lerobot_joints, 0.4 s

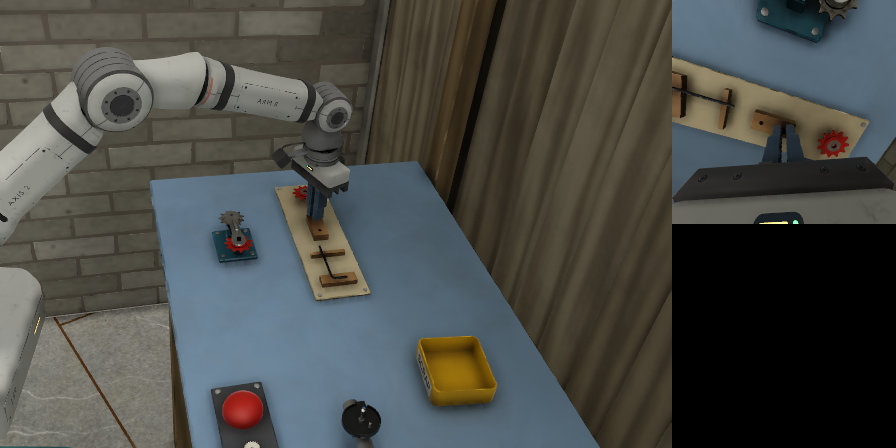R joints -25 43 67 0 69 -10, 659 279 38, 0 0 -100, -58 82 0, 6. Torso joints 358. Camera 529 -864 910, 12 78 -61, 99 -6 11
{"j1.pos": -25.0, "j2.pos": 42.9, "j3.pos": 67.5, "j4.pos": 0.0, "j5.pos": 69.5, "j6.pos": -10.3, "grip.pos": 6, "t1.pos": 358.2}

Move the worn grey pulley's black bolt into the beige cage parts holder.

{"j1.pos": -25.0, "j2.pos": 43.2, "j3.pos": 67.7, "j4.pos": -0.1, "j5.pos": 69.1, "j6.pos": -10.2, "grip.pos": 0, "t1.pos": 358.2}
